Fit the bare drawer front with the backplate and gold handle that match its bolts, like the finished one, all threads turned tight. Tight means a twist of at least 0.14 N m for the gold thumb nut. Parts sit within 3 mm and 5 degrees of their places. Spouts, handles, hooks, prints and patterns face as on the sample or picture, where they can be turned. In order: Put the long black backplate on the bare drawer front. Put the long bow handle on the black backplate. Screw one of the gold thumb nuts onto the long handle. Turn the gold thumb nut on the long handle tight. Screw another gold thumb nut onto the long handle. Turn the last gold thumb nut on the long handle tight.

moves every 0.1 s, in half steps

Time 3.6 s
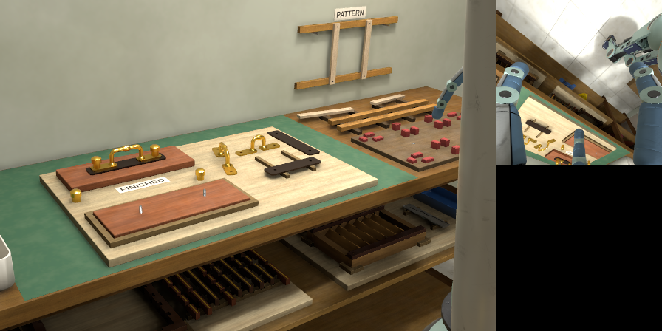C523 R600575485500600501429500430142t500418647i571541647m429541647e570470415

hold
B502498500
B509493500
B518486501
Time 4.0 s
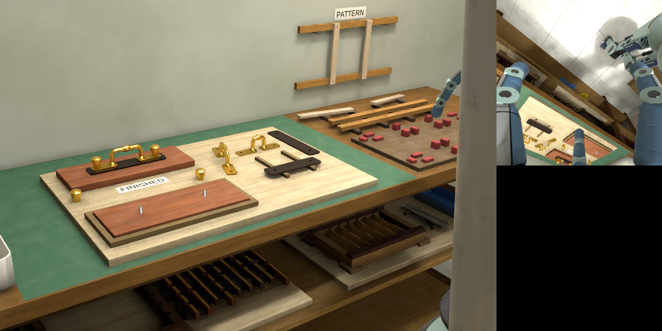C523 R600575487500600501429501430142t500418647i571541647m429541647e570470417

B526479501
B533473501
B538470501
B542468502
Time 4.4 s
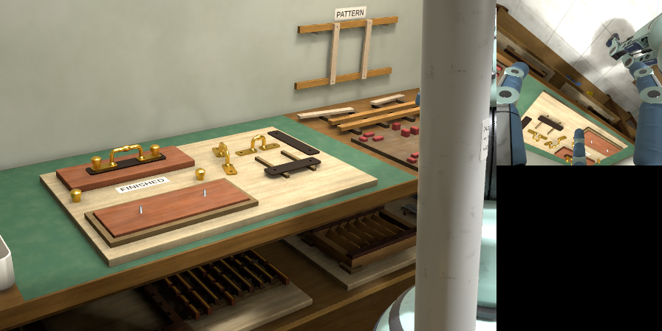C523 R597575507500600501429500430142t500418647i571541647m429541647e568470434

B543467502
B542467501
B538469501
B533473501
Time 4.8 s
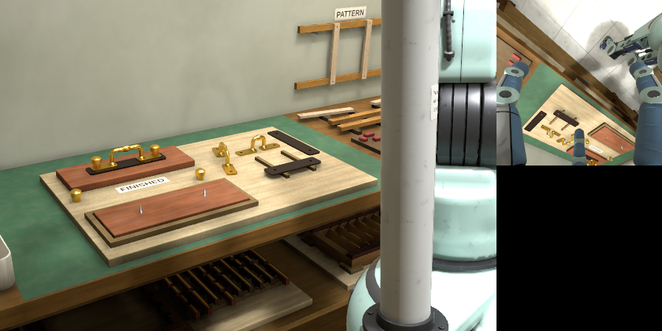C523 R594575527500600501429500429142t500418647i571541647m429541647e565470457

B526479501
B519485501
B511491501
hold
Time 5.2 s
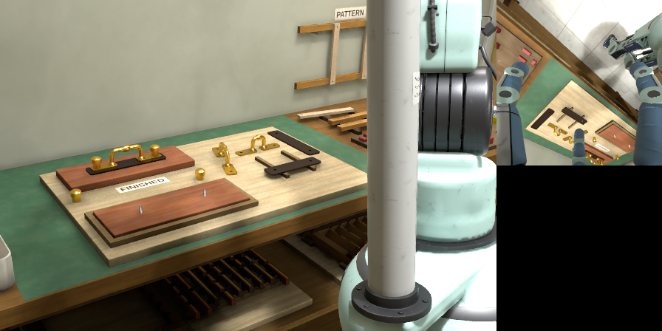C523 R593575539500600500429500429142t500418647i571541647m429541647e564470468

hold
hold
hold
hold
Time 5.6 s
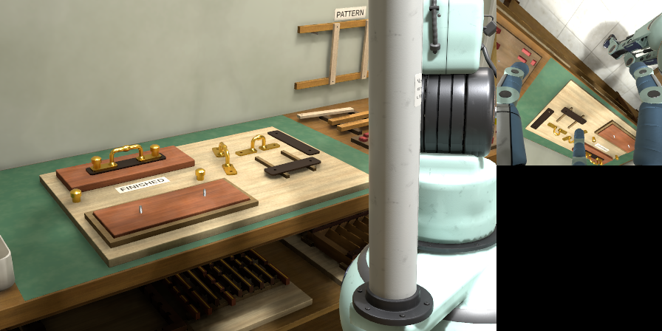C523 R593575538500600501429500429142t500418647i571541647m429541647e564470468

hold
hold
hold
hold
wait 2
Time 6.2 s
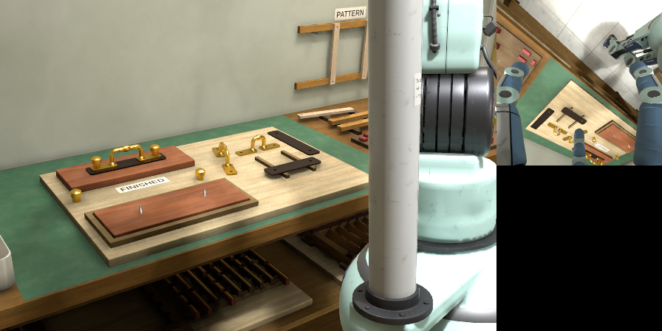C523 R593575538500600501429500429142t500418647i571541647m429541647e564470468

hold
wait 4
R491506511500516500500t500504500i496498500m504498500
R480514522502530498500t500512500i490494500m510494500
R469522533502536498500i490494500m510494500
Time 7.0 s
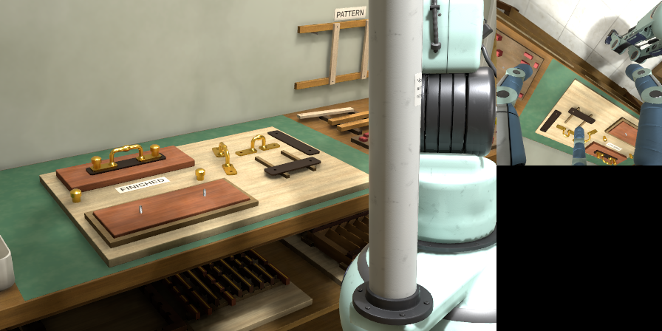C523 R590577541501600501420501440132t500426647i564537647m436537647e564471470

R459526542502536498500t500510499i491495499m509495499
R454530550502536498500t500507500i491495500m509495500
R452534550502536500500t500506500i490495500m510495500
R450534552502536500500t500505500i490494500m510494500
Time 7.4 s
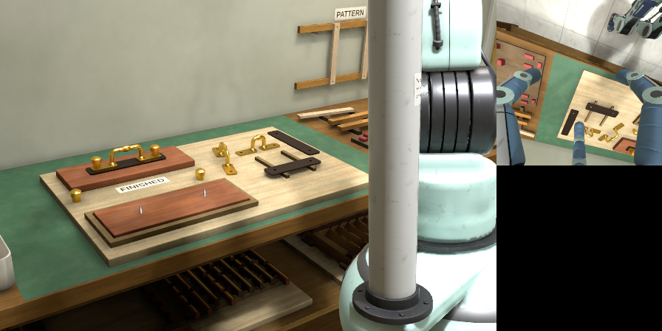C523 R582583551502600501408503461112t500434647i555532647m445532647e562475478

R450534552502536498500t500506500i490494500m510494500
R450532552502536498500t500507500i490494500m510494500
R450532552502536498500t500508500i490494500m510494500
R450534552502536498500t500508500i490494497m510494497
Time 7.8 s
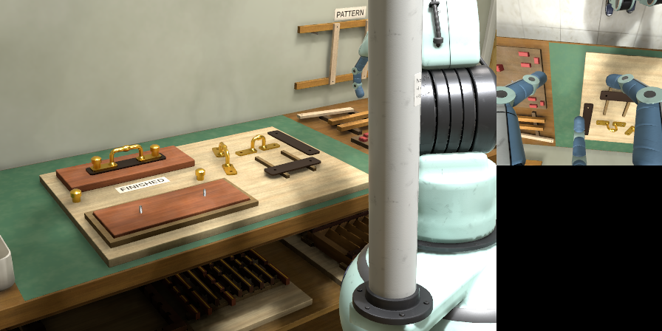C523 R569591563505600501401505491085t500444647i542524647m458524647e559481489

R450534552502536500500t500509500i490494493m510494493
R452534552500536500500t500509500i490494489m510494489
R452534550500536498500t500509499i493496491m507496491
R450534552502536498500t500512493
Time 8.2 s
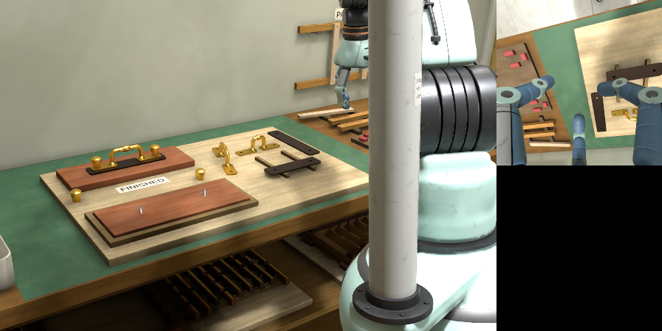C523 R558598575506600499402506518060t500454646i530517636m470517636e555490500

R452532552502536498500t500512490i497499496m503499496
R452532552500536498500t500511488
R452534552500536500500t500511495i492495495m508495495
R450536552502536500500t500499501i500500499m500500499
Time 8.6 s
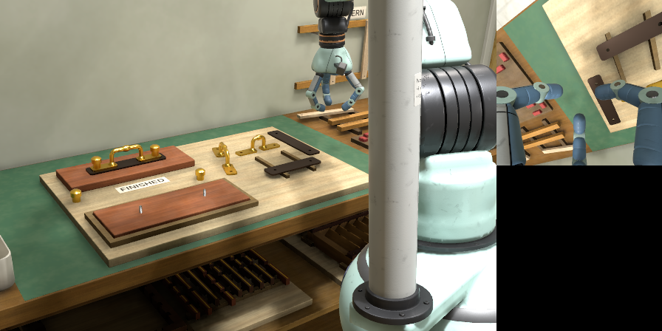C523 R548606586507600497410507544043t500469635i525515632m475515632e550502510

R452534552502536498500t500500499
R452536552500536498500
R454538550500536500500
R458542546500534500500
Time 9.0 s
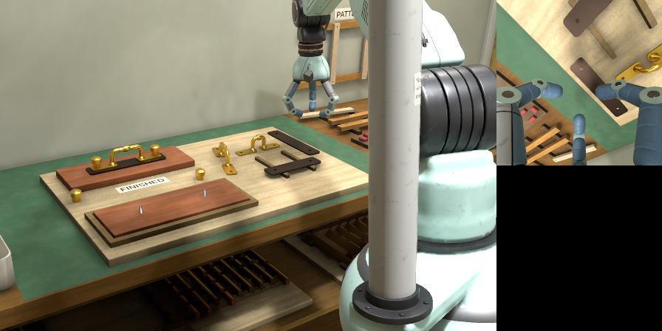C523 R537613597507600495426509566048t500467634i528516633m472516633e546519519

R465544539500536498500t500501498
R478542526500536498500
R487534515500534500500t500500499
R495518506500520500500
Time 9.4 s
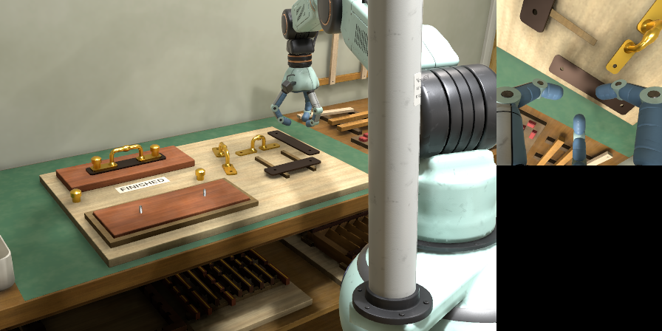C523 R533622602506599492445510583048t500468632i528516633m472516633e544536524

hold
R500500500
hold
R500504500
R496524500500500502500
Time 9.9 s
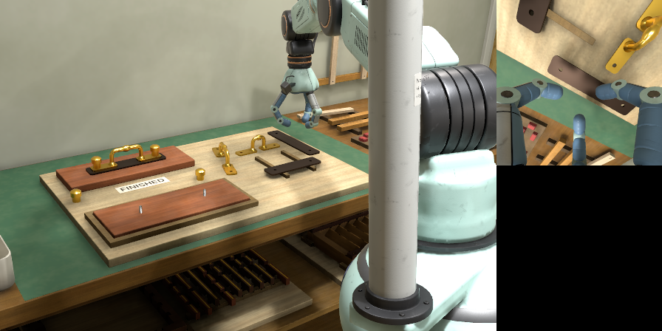C523 R533622602506599492445510583048t500468633i528516633m472516633e544537524

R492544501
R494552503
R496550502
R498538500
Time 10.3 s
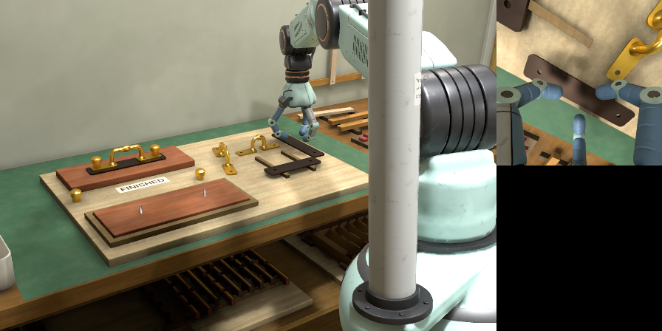C523 R532632602505600492445510583048t500468633i528516633m472516633e544545526

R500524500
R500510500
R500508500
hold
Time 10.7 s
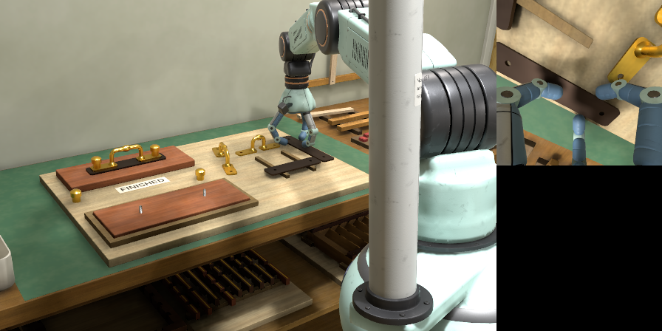C523 R532635602505600492445509583047t500468633i528516633m473515631e543546526

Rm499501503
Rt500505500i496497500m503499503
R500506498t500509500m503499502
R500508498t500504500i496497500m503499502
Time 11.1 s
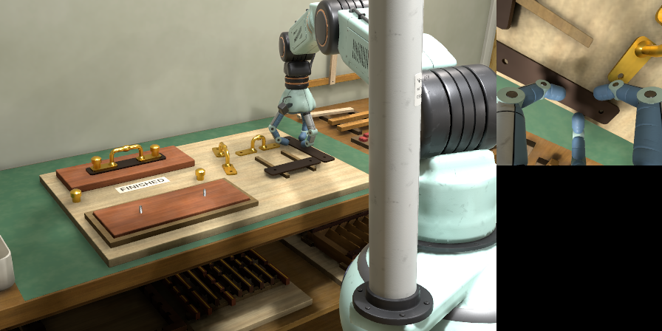C523 R532635602506600493445509583038t500474633i525514633m476512631e543546526

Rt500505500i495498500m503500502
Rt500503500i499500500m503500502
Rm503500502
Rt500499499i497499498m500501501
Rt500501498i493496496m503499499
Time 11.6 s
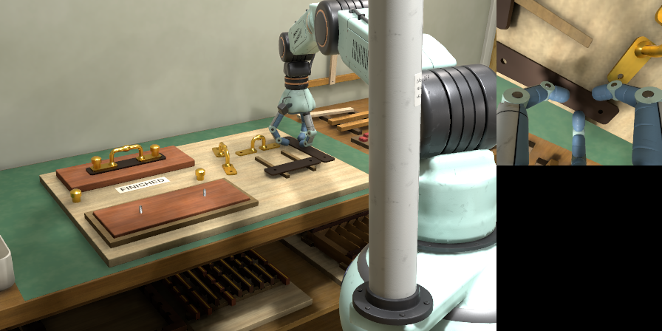C523 R531635602505600493445509583033t500477633i524513633m480511630e543546526

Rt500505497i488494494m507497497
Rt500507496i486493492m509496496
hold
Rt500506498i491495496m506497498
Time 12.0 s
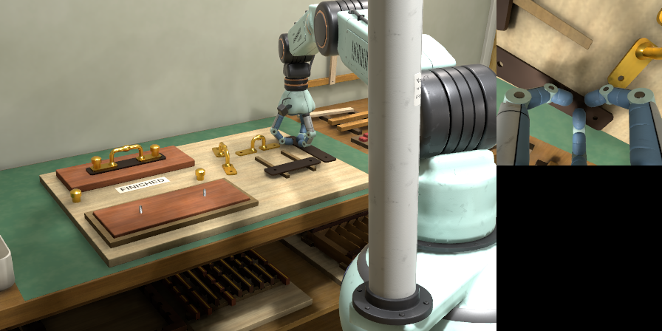C523 R531636602506600492445510583015t500482629i513507626m487507627e543547526

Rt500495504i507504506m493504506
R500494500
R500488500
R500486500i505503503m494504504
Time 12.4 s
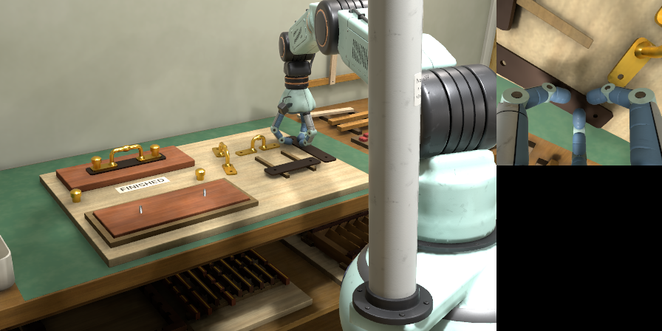C523 R532635602505600492445510583026t500478632i518510632m482510632e544546526

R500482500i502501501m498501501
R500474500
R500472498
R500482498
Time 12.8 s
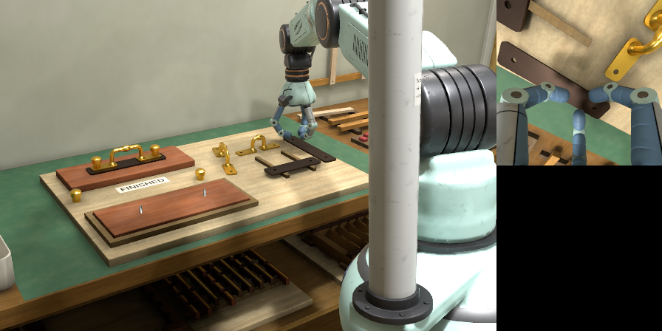C523 R532630602505600492445510583029t500477633i520511633m480512633e544542525

R500494500
hold
hold
R513498487t500494500i505503500m496503500
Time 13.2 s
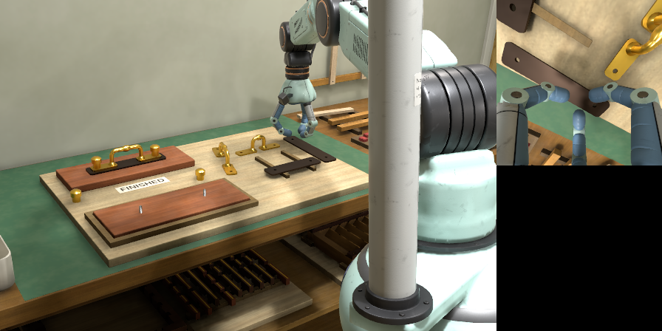C523 R532629602505600492445510583030t500477633i520511633m480512633e544542525

R526498472500502500500t500491500i508505500m492505500
R539500459500504500500
R542508452500504500500
R533518465m498501500
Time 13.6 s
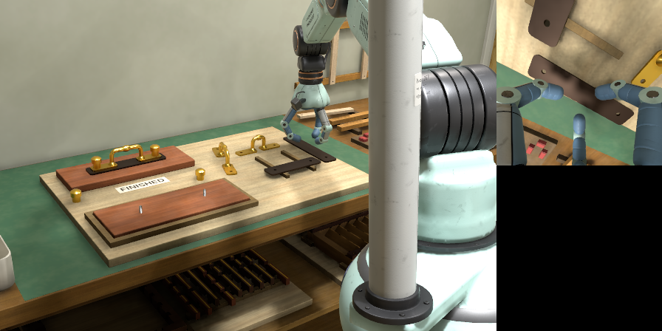C523 R540630593505600492447509585047t500469632i527516633m472516633e546528522

R516526481500502500500
R505526494
R502518500
R502512502
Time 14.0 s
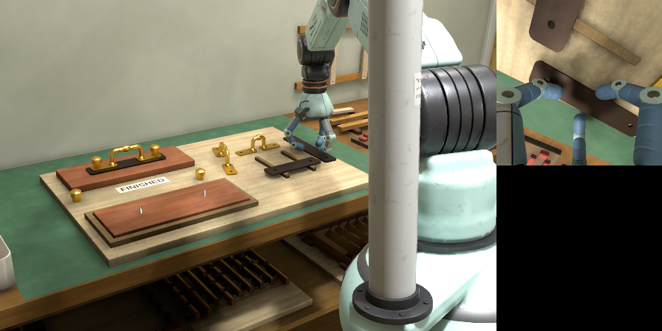C523 R541635592505600492448509585048t500468633i528516633m472516633e547528522

R502510502
hold
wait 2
R502502500t500504500i496498500m504497499
R502504500
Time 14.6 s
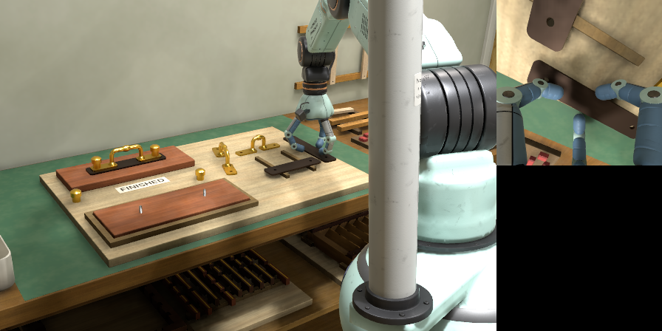C523 R542635592505600492448509585045t500470633i527516632m474515633e547529523

Ri500500501m505497500
Rt500506500m501500500
Rt500503499i498499499m503499498
Rt500505498i492496497m508496496
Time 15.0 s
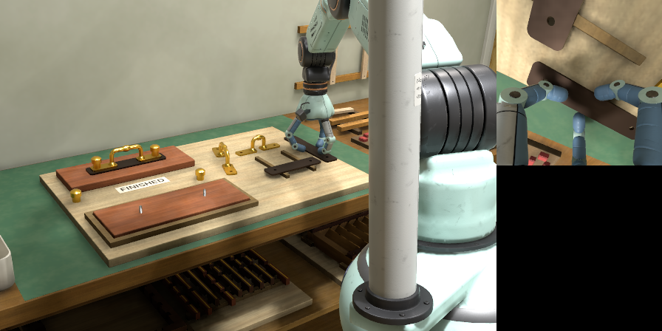C523 R542636592505600492448509585039t500475632i526515632m475514633e547529523

Rt500507496i488493494m512493493
R500502500i488493494m513493493
hold
hold
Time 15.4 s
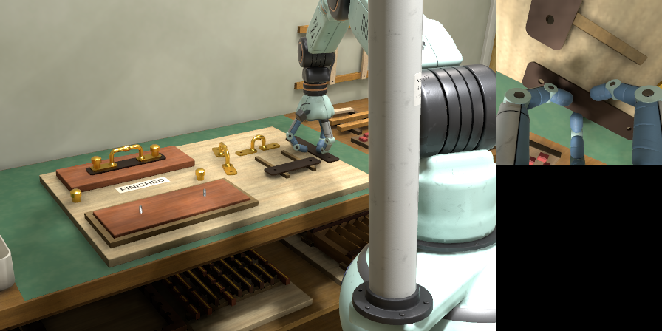C523 R542636592505600492448509585031t500482628i524510631m475510631e547530523

hold
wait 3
R500494500
R500488500
R500482500
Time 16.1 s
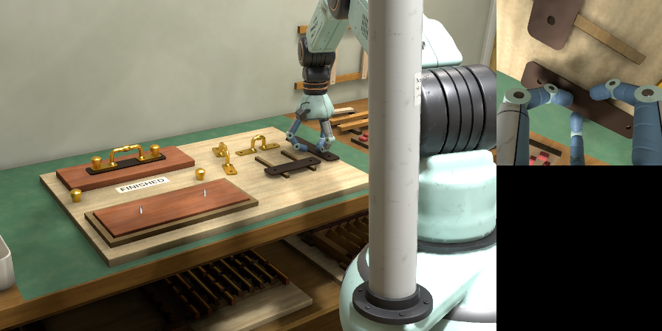C523 R542635592505600492448509585030t500482628i524510631m476509631e547529523

R500478500
R500474500
R500470498t500497502i492500497m508500497
R500478498
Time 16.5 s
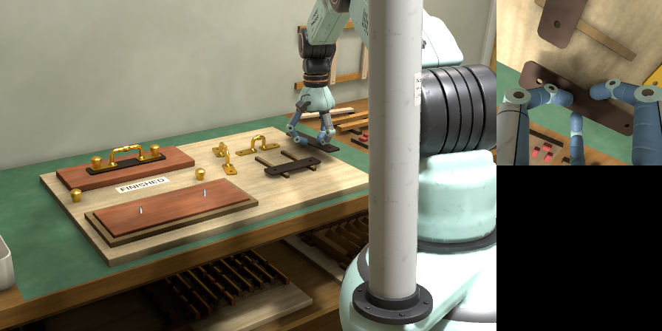C523 R542630592505600492448509585030t500482628i525510632m476509631e547525521

Rt500499501i490499495m510499496
Rt500501499i489497494m511498495
Rt500502499i488497494
R500496500500498500500
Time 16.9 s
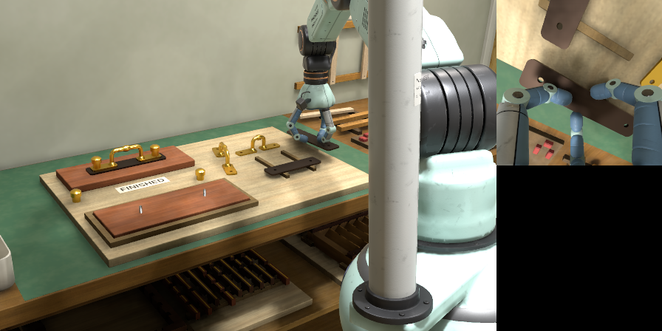C523 R542629592505600492448509585031t500481629i525510632m477509631e547525521

R496476494500486500500
R487458487500472500500
R465452467500466502500
R445458444500464502500
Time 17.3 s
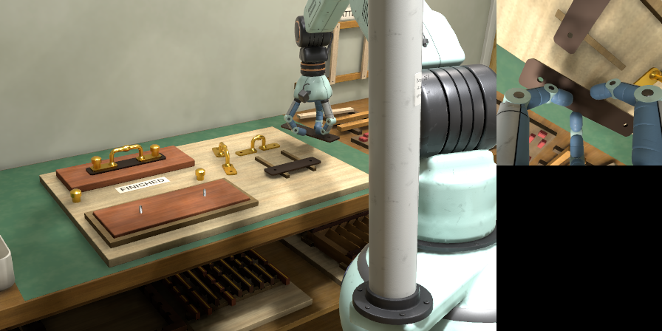C523 R538622588506600493434509575030t500482628i525510632m477508631e545517518

R434472429500464502500
R429488424498464502500
R429496426498464502500
R429498426498464502500i488497493
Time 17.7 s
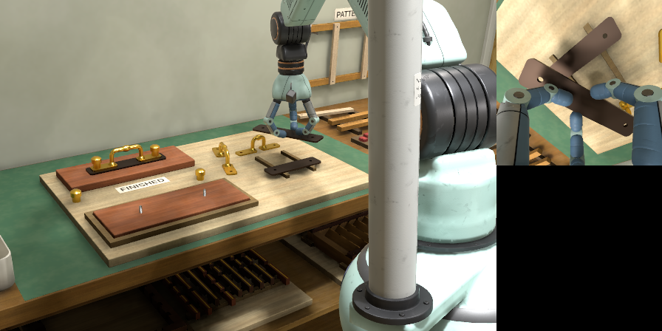C523 R524618573506600495416508554030t500482628i525510632m477508631e537505508

R427498424498464502500
R427498424498464502500
R427498424498464502500
R429498424498464502500
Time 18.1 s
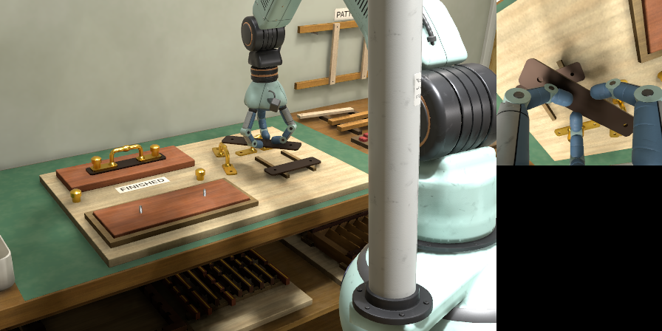C523 R508618556507600496405507529030t500482628i525510632m477508631e530498499

R427500424498464502500
R429498426498466502500
R429498426498466502500
R429498426498464502500
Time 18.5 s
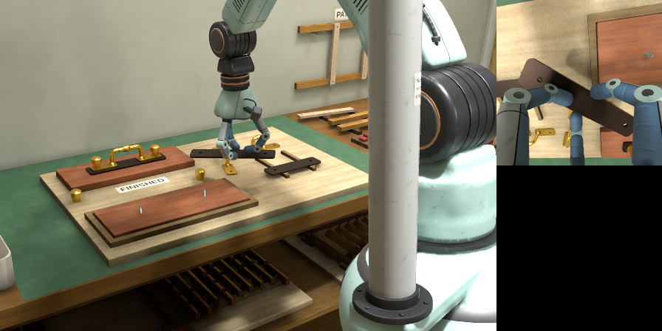C523 R492618540507600497400507503030t500482628i525510632m477508631e522494491

R427500426498464502500
R427500424498464500500
R427500424498464500500
R432504428496464502500
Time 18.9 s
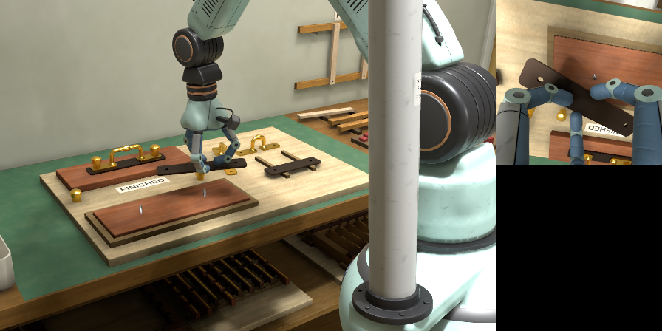C523 R476619523507600499403507475030t500482628i525510632m477508631e515493482

R438516435496464502500
R449528446498464502500
R469530467498466502500
R489528487496468500500
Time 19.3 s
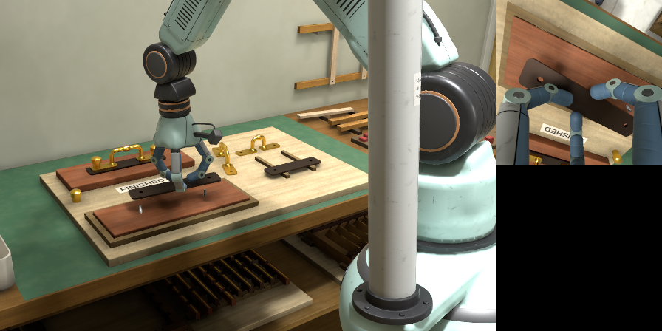C523 R466624511507600499413505450030t500482628i525510632m477508631e508496479

R498516498498478502500
hold
R500498500
hold
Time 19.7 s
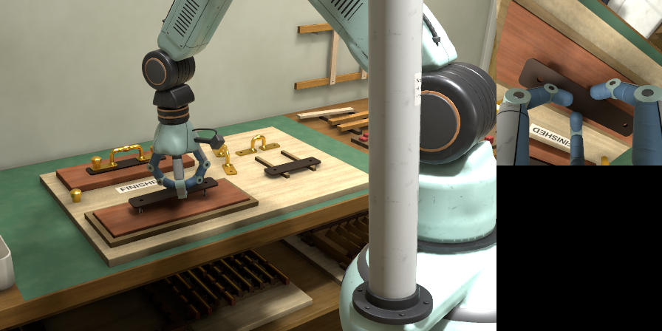C523 R465626511506600499419504442030t500482628i525510632m477508631e507497479

hold
R500502496498500502500
R499504492496498504500
R499508494
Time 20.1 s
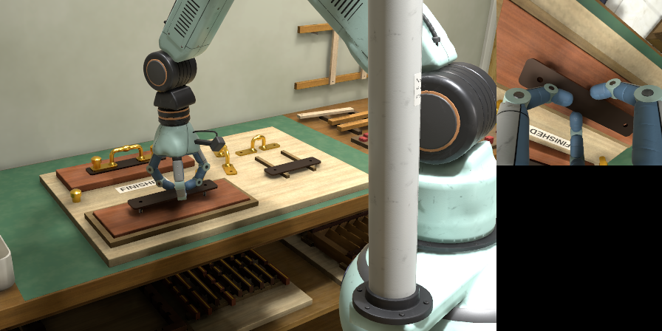C523 R465627510504600497419502442030t500482628i525510632m477508631e507497479

R500510498
R500510500
R500510500m511499495
R500512500
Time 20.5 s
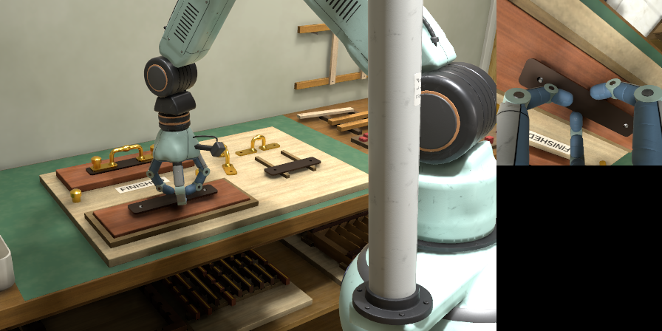C523 R465630510505600497419502441030t500482628i525510632m477508631e506499480

R500514500
hold
R500502500
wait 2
Rt500499501i490497495m509498496
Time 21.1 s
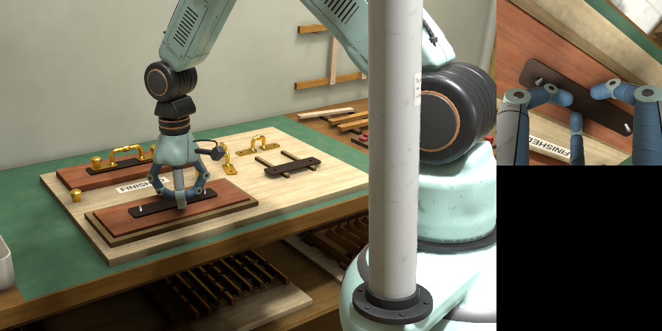C523 R465631510504600497419502441030t500482628i525510632m477508631e505500481

Rt500493504i496501500m502502501
R500496500t500485509i505506505m493507506
Rt500483509i508508506m490509507
R500496500t500484507i508508506m490510506
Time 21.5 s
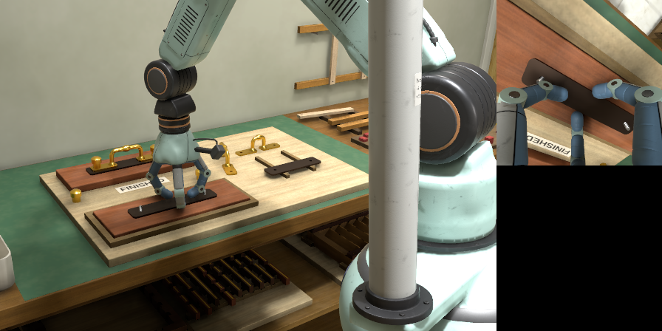C523 R465630510504600498419502442042t500473634i528514636m473513635e505499480

Rt500486504i505505503m492509505
R502502500t500489502i501502501m494508503
R502496500t500492501m494507503
R502478500t500496499
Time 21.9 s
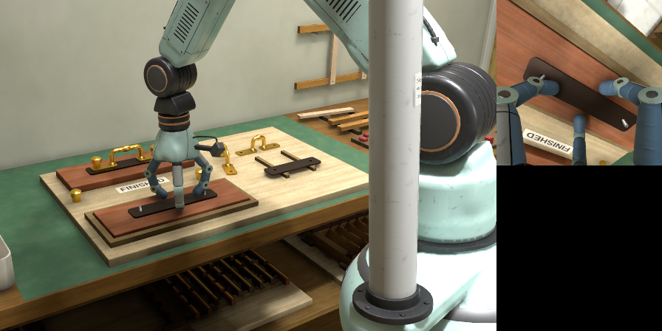C523 R465629510504600498419502441061t500460637i532519639m467520639e506499480

R502456504500502500500t500501498
R508436521500508500500t500504500m502498499
R514432545500512502500t500503502m504496498
R520448571500512502500
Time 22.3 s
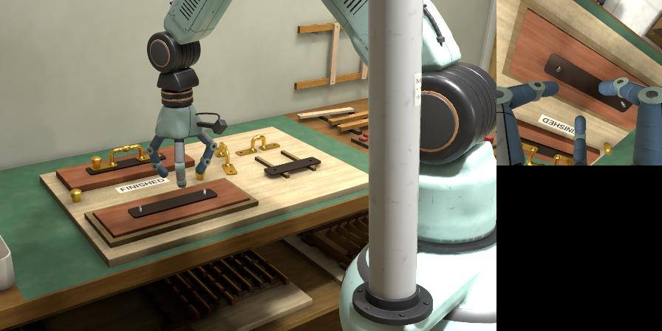C523 R467617515503600498416502446061t500462637i532519639m466521639e512492478

R528472590500512500500m502497499
R531490600502514500500t500501501
R531498600502514502500
R530500598502514502500
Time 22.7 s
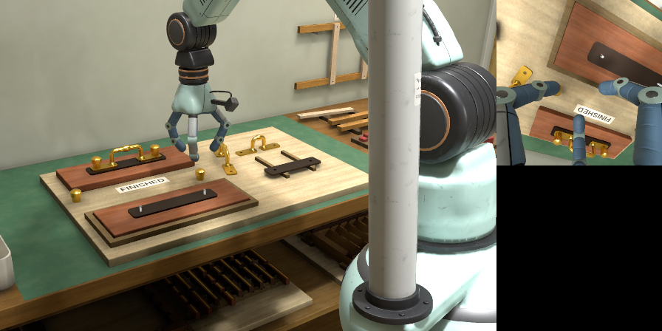C523 R473613535502600498411501454058t500463639i532519639m468519639e516495487

R530502598502514500500
R531502600502514500500
R531502600502514502500
R530506598502514502500
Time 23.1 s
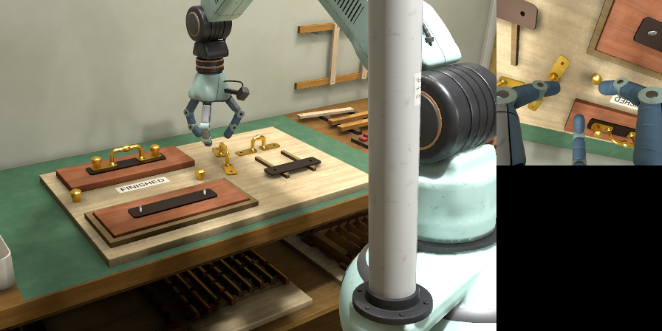C523 R479613557501600498407501464058t500463639i532519639m468519639e519504498

R530512590504514502500
R522524568504514502500
R514530543502512500500
R506520520502508500500
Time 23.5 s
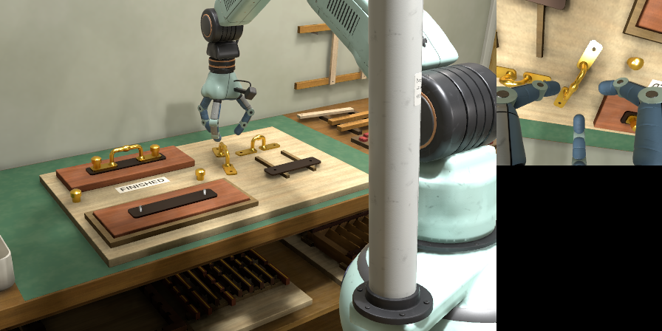C523 R484618572501600499404500473058t500463639i532519639m468519639e521514506

hold
hold
R500500498
R500504500t500502498i495497494m506497494
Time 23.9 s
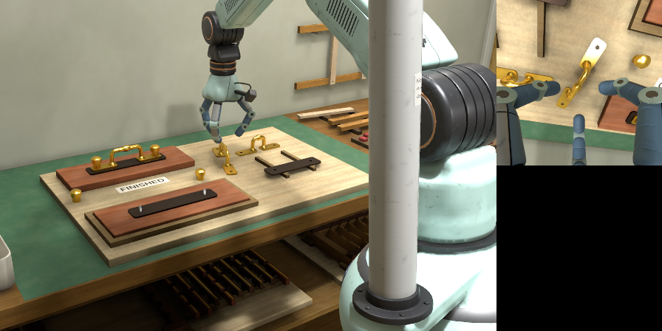C523 R484618573500600500403500475058t500463639i532519639m468519639e521514506

R498518500500498500500t500511494i490494494m511494494
R498532500t500511494i490494495
R498538500i491495498m509495498
R500538500502500502500t500504498i489493499m511494499
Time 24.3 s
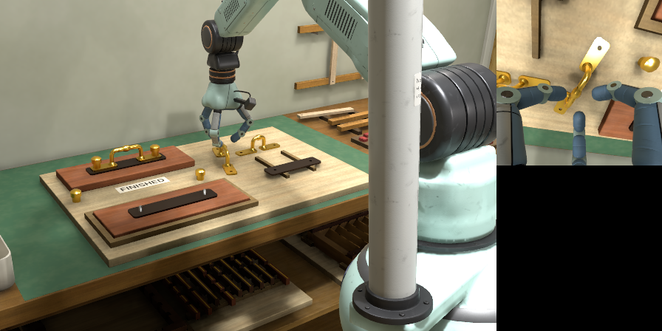C523 R484624573501600500403500474035t500474633i522513633m478513633e520518508

R500530500i489493500m511494500
R500520500t500492503i499499499m501499499
R500510500t500497499i497498497m503498497
Rt500513500i497499500m503498500
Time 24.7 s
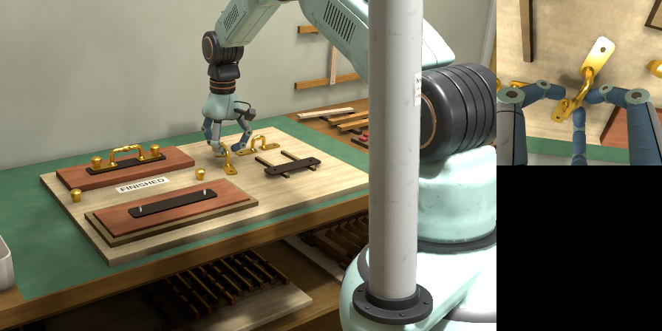C523 R484629573500600501403500474027t500470634i515509632m485509632e519520509

Rt500509497i494497498m505497498
Rt500509496i492495496m508496496
Rt500506495i488493492m511494493
Ri491494494
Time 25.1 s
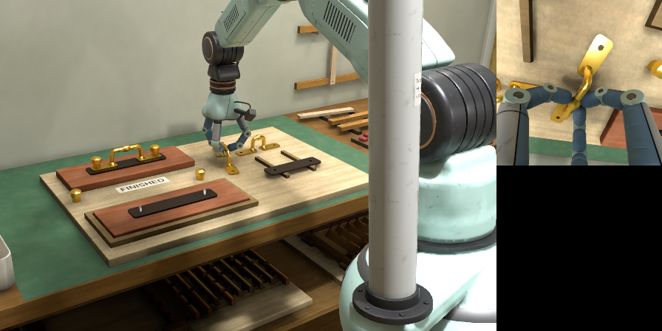C523 R484629573500600501403500474012t500480631i509506630m490506630e519520509

Ri493496497m507495497
Rt500507497
hold
Ri494496496m505494496
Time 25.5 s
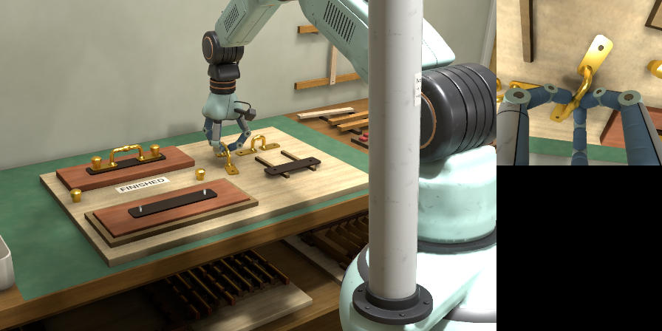C523 R484629573500600501403500474008t500481632i507505630m492506630e519520509

hold
hold
hold
R500488500
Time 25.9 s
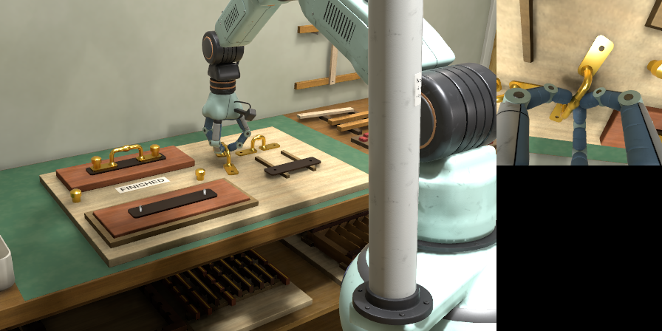C523 R484629573500600501403500474008t500481632i507505630m492505630e519520509

R500470500t500507496i495495496
R498444498500512500500
R495426488500524500500
R489424467500532500500
